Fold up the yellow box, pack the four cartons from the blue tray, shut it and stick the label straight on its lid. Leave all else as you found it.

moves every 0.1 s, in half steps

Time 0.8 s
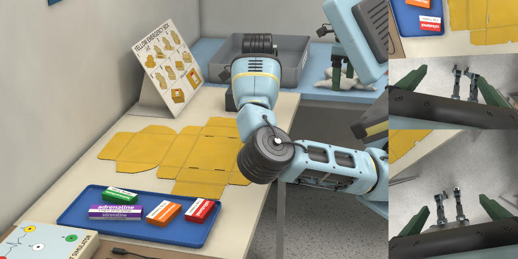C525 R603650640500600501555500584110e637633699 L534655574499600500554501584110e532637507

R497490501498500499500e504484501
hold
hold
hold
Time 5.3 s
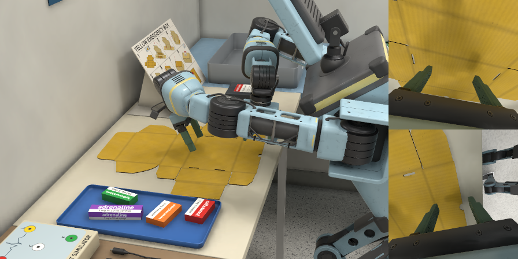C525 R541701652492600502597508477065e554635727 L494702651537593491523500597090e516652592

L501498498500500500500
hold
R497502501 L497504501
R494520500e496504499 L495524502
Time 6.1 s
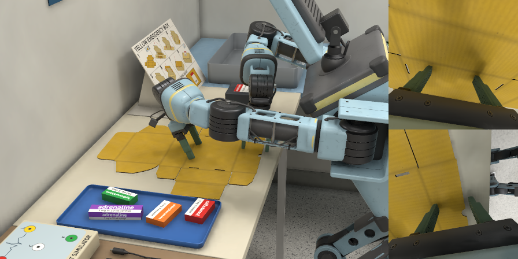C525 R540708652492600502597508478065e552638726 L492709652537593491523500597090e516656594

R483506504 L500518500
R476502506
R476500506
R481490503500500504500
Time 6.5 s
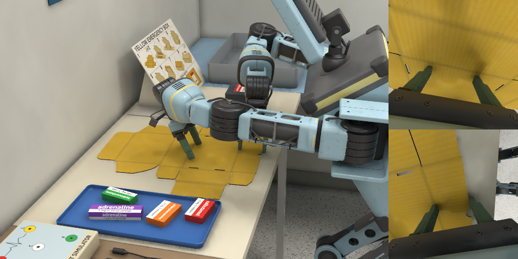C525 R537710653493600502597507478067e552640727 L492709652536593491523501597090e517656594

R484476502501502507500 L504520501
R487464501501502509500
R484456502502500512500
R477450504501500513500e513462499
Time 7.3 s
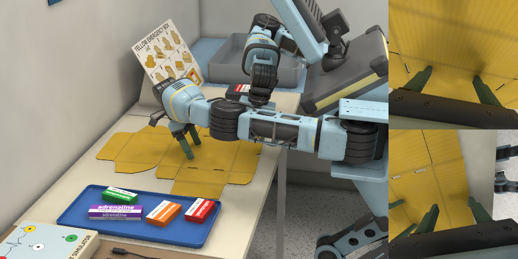C525 R537700653481598504595519477065e554632726 L492709652536593491523501597090e516655594

R512558496503500510500
R481540503501500507500
R464510509500500504493
R467482508501500507500e509482506
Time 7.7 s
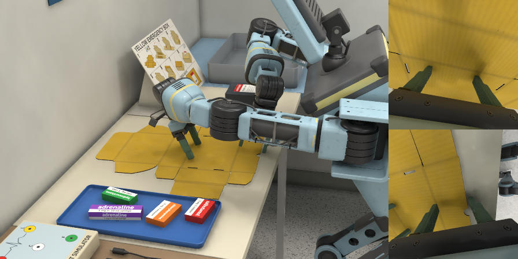C525 R538708652477597505595524478066e552635725 L492709652535593491523501597090e517656594

R483458504501500507485
R490442503501500507500
R485442505503500510494
R474456507503500510500
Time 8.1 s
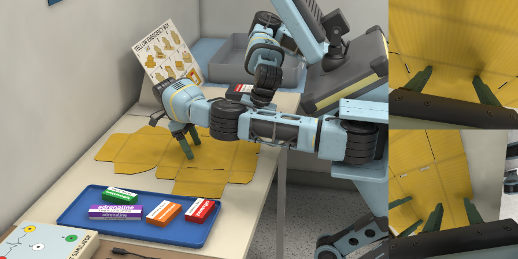C525 R534699653472596506593529478045e556629725 L492709652535593491523501597090e516656594

R465470507503500510500
R446478511504500517500
R431484516506500524496
R431500518507500531500e501492496
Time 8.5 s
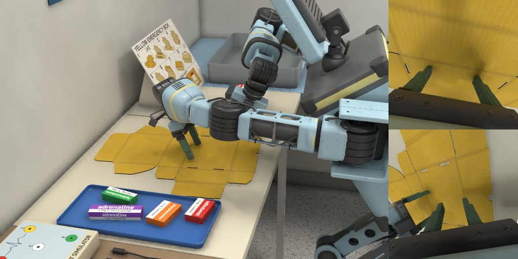C525 R522692656459591510588542480041e557627726 L492709652536593491523501597090e516656594

R439518517508500533500
R452532511506500528500
R461540510504500521500
R471542508503500514500
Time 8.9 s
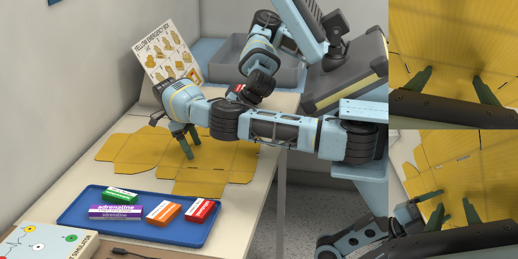C525 R513696659443581514579559482041e555629724 L492709652536593491523501597090e516656594

R481536505
R490522503499500502500
R496508500
hold
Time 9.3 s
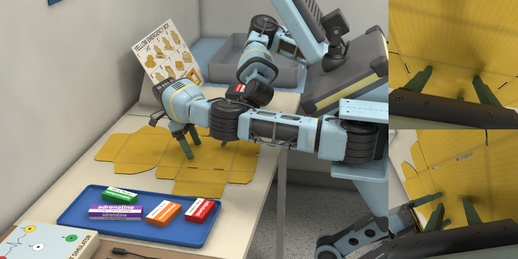C525 R509702660439578514576563482041e553632723 L492709652536593491523501597090e516656594

hold
R521482496497498486500 L497484501501494496500
R542462493495496470503 L488454502501492496500
R552450493493496465500 L488454502503494499500
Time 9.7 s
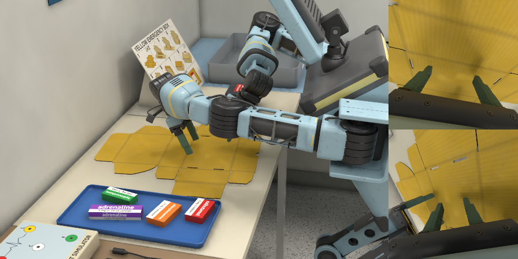C525 R515697659450586511584551482044e555630725 L490703652537593493520500598090e517654595

R555454492493496463500 L497480501500498500500
R556462490493498463500e515480510
R561472488493498463500e510486506
R577494485493498463500e503500508
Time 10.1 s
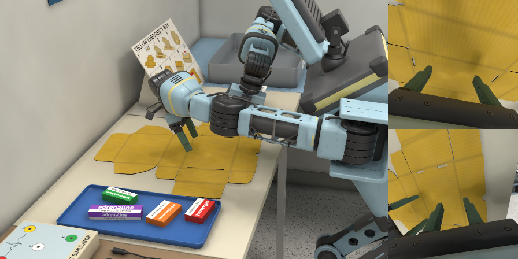C525 R528690656475597505595525482044e558626728 L490702652537593493519500598090e517653596

R583520486493500465521
R558556491495500474500
R527578496497500486500
R510556497499500493500
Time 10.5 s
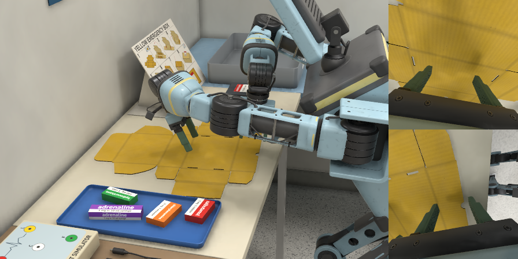C525 R539702654491600502598509481065e556632728 L490702652537593493519500598090e517653596

R503520499
hold
hold
hold
hold
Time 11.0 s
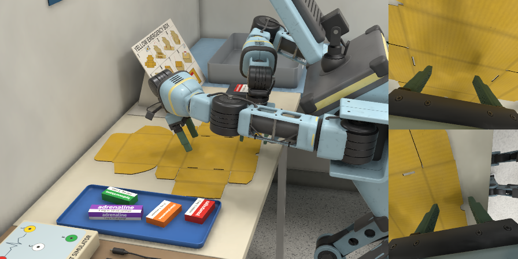C525 R539702654492600502598509481065e555634728 L490702652537593493519500598090e517653596

R497522501 L500526500
R496544500e491520496 L501548498
R496546500e491516494 L501548498500498500500
R496532500e493516495 L500532500
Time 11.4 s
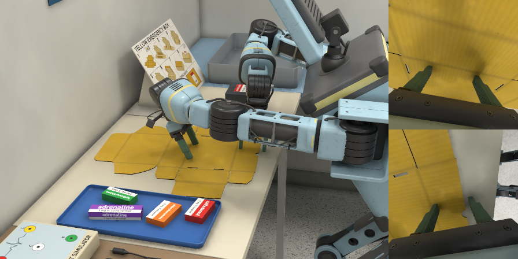C525 R538709654492600502598509481064e554637728 L490709652537593493519500598090e517656595

R491518501e496514500 L500524500
R481516503e497508501 L500526500
R472516506
R463514507
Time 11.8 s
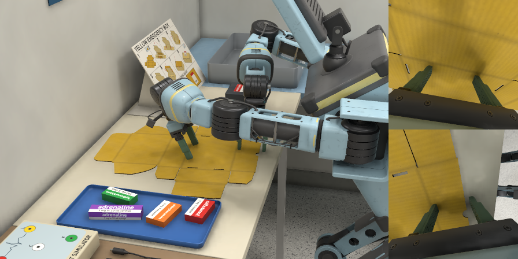C525 R537710655495600501598505482067e553638728 L490709652536593493519500598090e517656595

R463502507501502509500
R472488506502502512500
R477472504502502516500
R478458502502500516500
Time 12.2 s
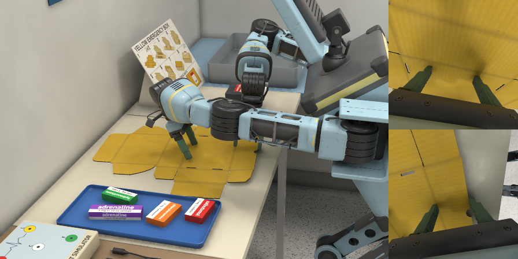C525 R534706655491600502598509481067e554637728 L490709652536593493518501598090e517656595

R471450503502500516500
R471452503502502516500
R501484498502502516507
R535524493501502513500
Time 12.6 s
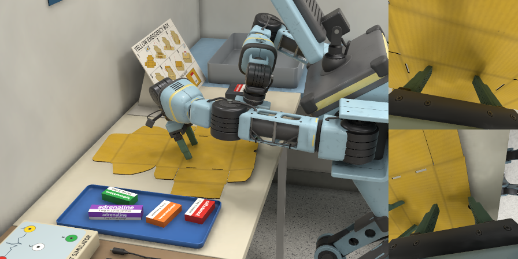C525 R534701655482598504596519481065e556632728 L490709652536593493518501598090e517656595

R537552493500500511500e492506488
R512558498501500509500
R479538504501500507500
R458514509502500505494
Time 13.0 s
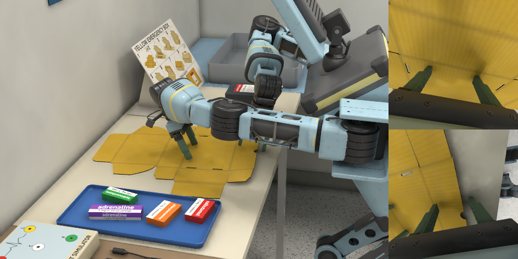C525 R537708654478597504596523482066e554634726 L490709652536593493518501598090e517656595

R458496509501500509500
R472470506500500511490
R473446502501502513500
R471440503503502514492
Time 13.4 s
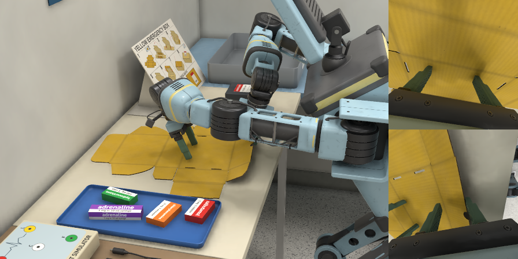C525 R532701656473596506594527482047e556631727 L490709652535593493518501598090e517656595

R466452504501500513500e515468500
R461466506501500513500
R442474509503500519500
R426480513505502526494
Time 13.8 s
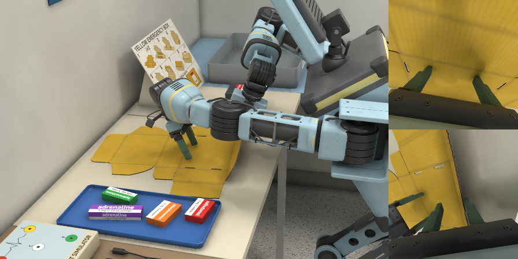C525 R525694657464593507592536483045e558627727 L490709652536593493518501598090e517656595

R434492510506506533500
R448506505507508535500
R457522506507506531500
R458536507504502523500
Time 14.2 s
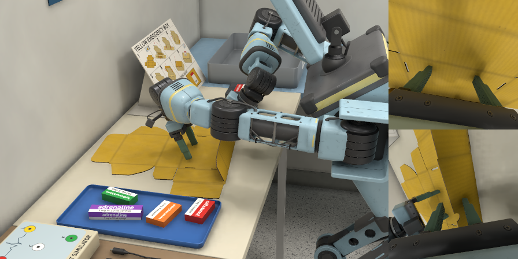C525 R513696658443581513579558482040e556627724 L490709652536593493518501598090e517656595

R467542508502502516500e486518492
R478542506
R487530506
hold
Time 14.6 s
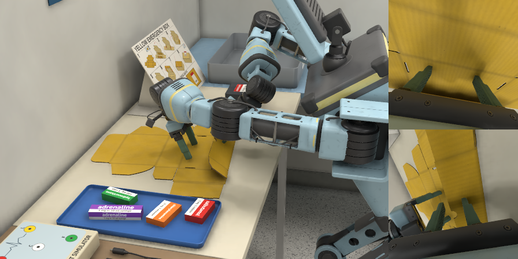C525 R510699659438578514575563482038e554629723 L490709652535593493518501598090e517656595

hold
hold
hold
hold
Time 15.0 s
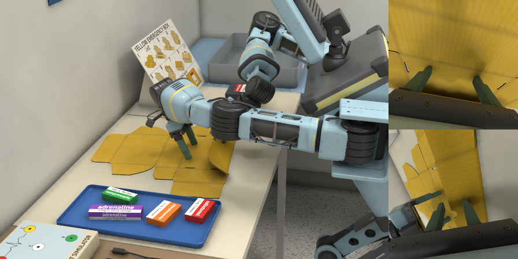C525 R510700659439578514576563482038e554630723 L490709652535593493518501598090e517656595

hold
hold
hold
hold
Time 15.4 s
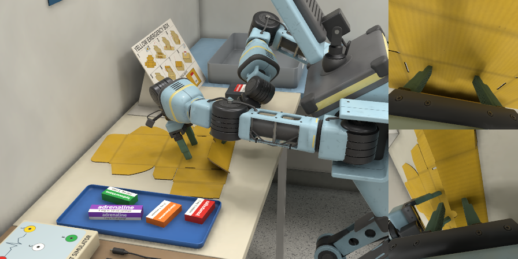C525 R510700659439578514576563482038e554630723 L490709652535593493518501598090e517656595

R494520504
hold
hold
hold
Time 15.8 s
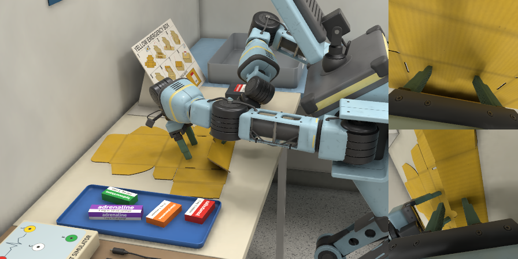C525 R510700659439578514576563482038e554630723 L490709652535593493518501598090e517656595

R518486498500500489500
R532460495498500484500
R512478498500500496500
R481516505503500508500
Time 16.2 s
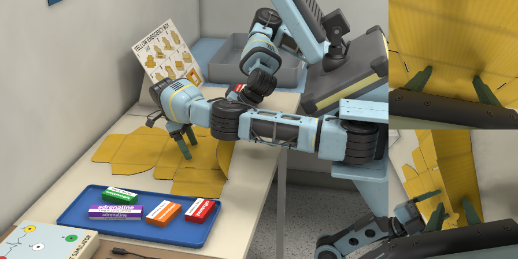C525 R513696658442580513578559481040e556627724 L490709652536593493518501598090e517656595

R471540508503500510500
R478540506501500507500
R488528504
hold
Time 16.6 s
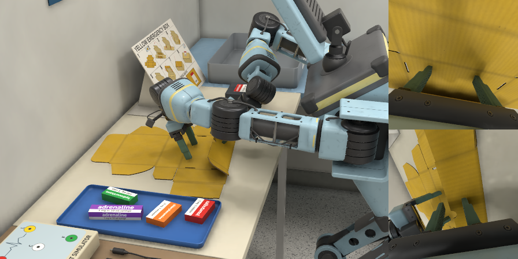C525 R510700659438577514575563482038e554630723 L490709652535593493518501598090e517656595

hold
hold
hold
hold
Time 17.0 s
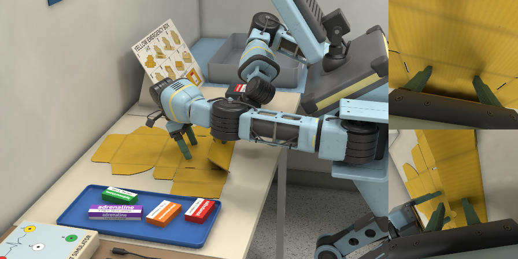C525 R510700659438577514575563482038e554630723 L490709652535593493518501598090e517656595

hold
hold
hold
R497500503500494496500e508492507
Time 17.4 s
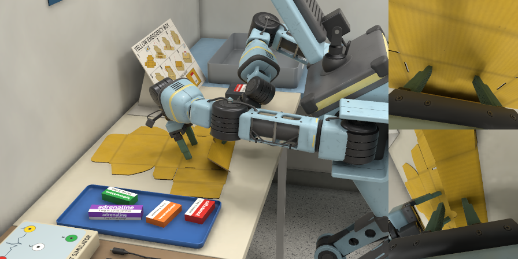C525 R510700659439578514576563482038e554631723 L490709652535593493518501598090e517656595

R497484503499488491500
R489480506
R477484508
R474506505501498503500
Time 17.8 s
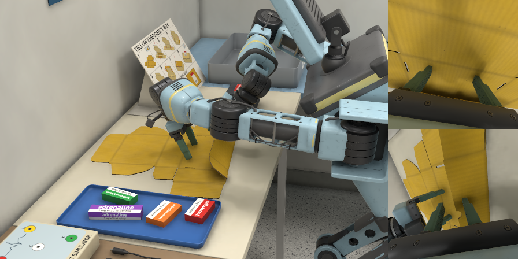C525 R508697660441580510579560486040e556628726 L490709652536593493518501598090e517656595

R470526505
R472538506500500504500
R470544505
R472544506500500504500
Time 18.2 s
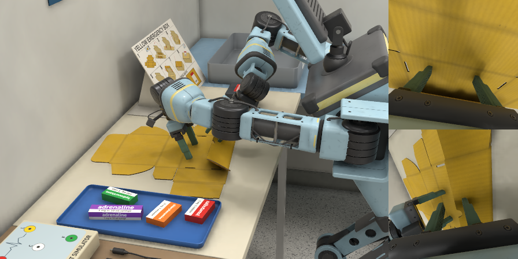C525 R506699660439579510578562487039e555631726 L490709652535594493518501598090e517656595

hold
hold
hold
hold
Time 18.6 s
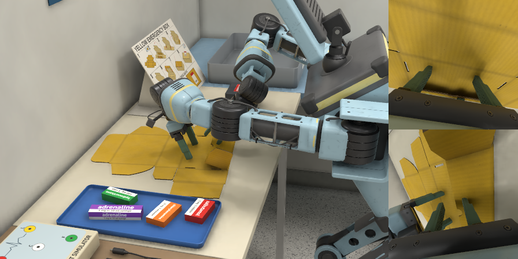C525 R505702660439579510578562487039e554632726 L490709652535593493518501598090e517656595

hold
hold
hold
R504488501498502482500
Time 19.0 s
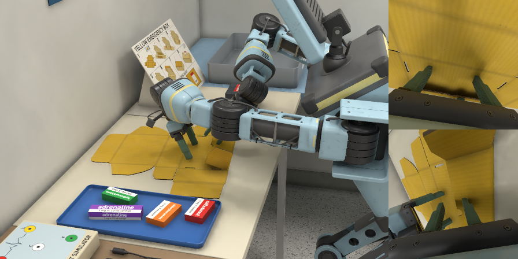C525 R505702660439579510578562487039e554632726 L490709652535593493518501598090e517656595

R529456497494502461500e520464508
R560452490493500458500e522464511
R579464486493498463500e517476511
R574472488494498465500 L502520501
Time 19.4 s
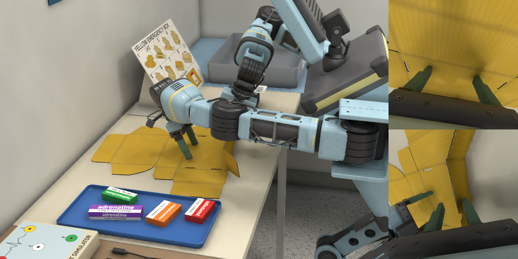C525 R519693658467594506593534484040e558626727 L490709652536593493518501598090e517656595

R558470491495496468506 L502508501503500499500
R527468498498476478500 L499486502504500501500
R498472506501454487510 L494460500504500506497
R476486523503444493500 L486446486506502511500
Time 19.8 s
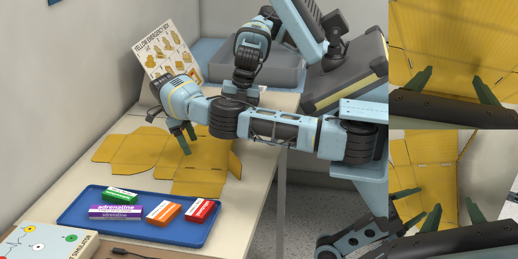C525 R523687658480598500598520506052e560626730 L489704652533594494519499598087e516654593

R463500539504444495505 L480452470507502514497
R454512551504444495500e512528535 L475472454506500513500
R451518554504442495506 L472488446506500513500e487476426
R450520555504442495500 L474498442505500515500e490480423
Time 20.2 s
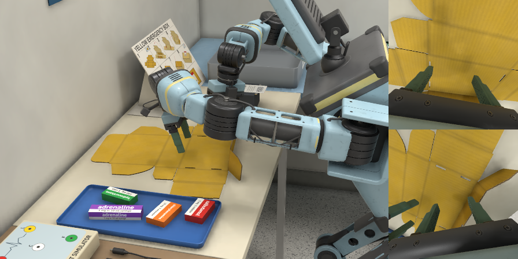C525 R513689669485599495587515547063e562632737 L484698641523597499520497598086e513648580

R449520557504442495506 L474498440507502516497e490492423
R448522559504442495500 L472500441507502514500e494498429
R449528557504442495505 L472508440506500513500e497500432
R449530557504442495500 L472510441505500515500e501500434
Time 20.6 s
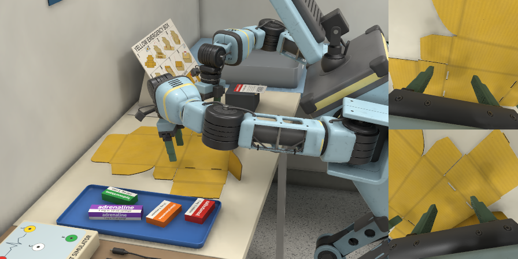C525 R503694681491599493564511576074e562640740 L479699630513599503521495598083e512646564

R451534558504442495506 L474514442505500515497e506500431
R451540558503442497500 L475518443506500513500
R453540554503446497500 L476520447506502513500
R470526533503466497500 L485514468
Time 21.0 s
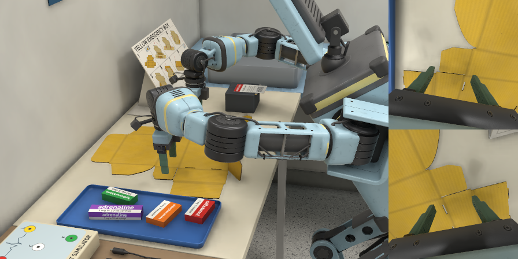C525 R493702693498600493528508596080e559647739 L473702618503600507523493597080e513647550

L496506490
hold
hold
hold
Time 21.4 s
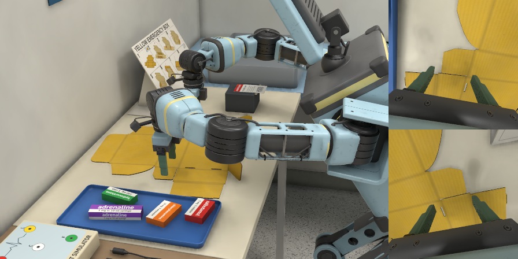C525 R492703695499600493523507597080e558648738 L473703617502600507523493597080e514648548

B503495505
B508487512
R499502504 B512480519
B513478520
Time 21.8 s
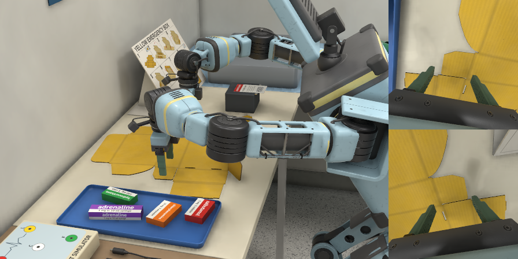C525 R486703696499600494519507598080e553647741 L471703617502600507519493598080e514648550

B511483515
B506492507
hold
hold
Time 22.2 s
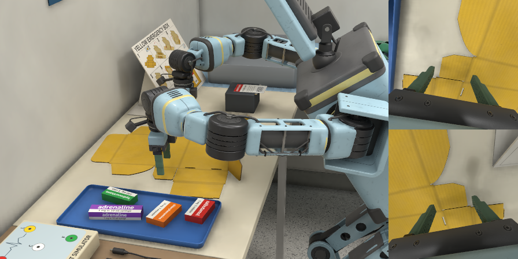C525 R483703697499600494517506598080e547648744 L470703617502600507517493598080e514648552

hold
hold
hold
hold
hold
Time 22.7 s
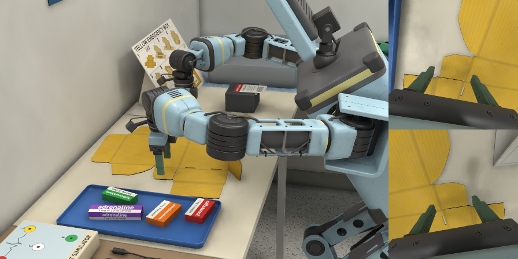C525 R484703697499600494517507598080e548648744 L470703617502600507517493598080e515648552

R504522501 L504522501
R506544502 L506542502
R503546499 L503544503
R500532494 L500530504
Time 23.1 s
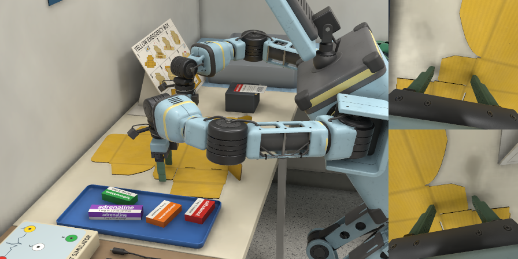C525 R484710697499600494517506598080e548651745 L470709618502600507517493598080e514651552

R499514487 L502516512
R497514480 L503514520
R495512474 L505510526
R496508473491500501500 L507506526
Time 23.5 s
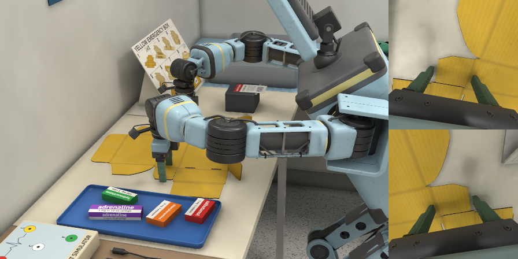C525 R484710696499600496517504598082e546651743 L471710619501600505517495599082e514651554

R496500477487500501500 L503498519512502498500
R498488484481500503490 L502488512519502497490
R499472487474498505500 L503470510526502495500
R500454485467498506477 L506454513530502495484
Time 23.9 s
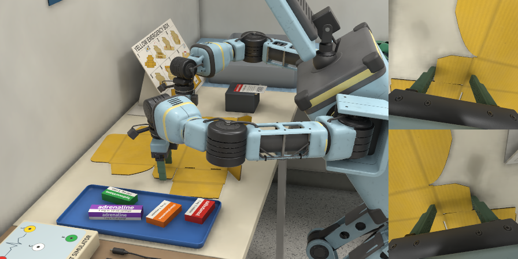C525 R484708695498599488518512598075e548651746 L470707620502599513517487598075e514651551

R499444476463498507500 L506444522535500494500
R497444460460498508487 L509444538539502494487
R495452448461498506500 L510452549538502491500
R492466432464498503496e496508499 L513466565535502493496e499510504
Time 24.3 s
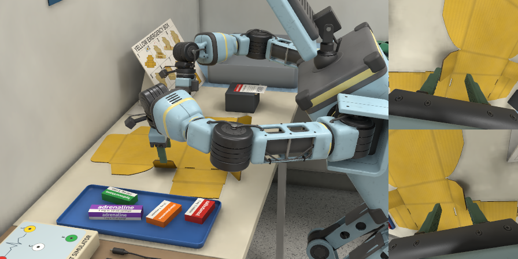C525 R483696693493595469517532593054e552651750 L471695622504595531516468593054e516651546

R491486425469498503500e487514489 L516484573531500493500e496510509
R491504421475498503500e483518483 L515504575526500495500
R491524432480498501500 L513524565517502494500
R493542448487500499505 L510540551511502494505
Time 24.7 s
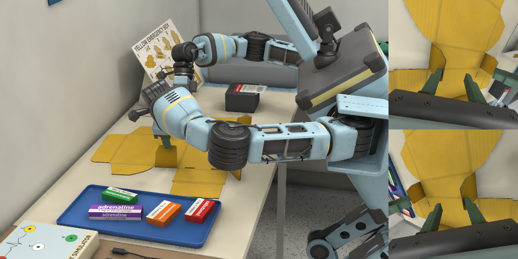C525 R481691678491587452514548586050e549653747 L474690636507587548515451586050e515653549

R493540465496500500500 L505540536505500498500
R498544478503500499509 L506546522497500501507
R500546485 L504548512
R499536491503500499505 L501536509497500501505
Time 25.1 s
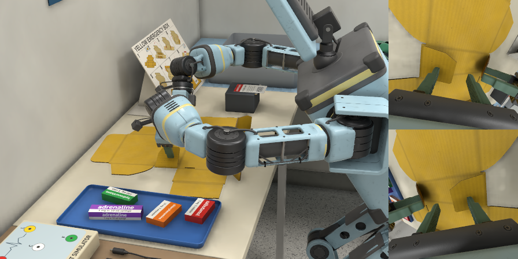C525 R480700672492587451515550585060e546658744 L475700643509586549515450585060e513658553

R506508502513500490500 L505506498484500496500
R513480511522500483500 L510480487474500490500
R513474516523498481500 L507474481474502490500
R507486520517498483500 L501486477478502491500
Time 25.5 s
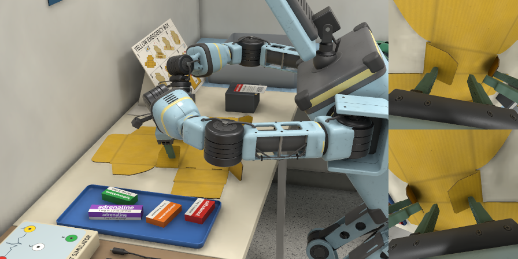C525 R482700673501592462519537591065e544653739 L476700641514592536513462592065e512653558

R504492523514498486500 L496492477480502490500
R503494525514498486497 L494494476482502491496
R503498525514498486500 L496498477484502491500
R504502523514496486496 L497502475484502491496
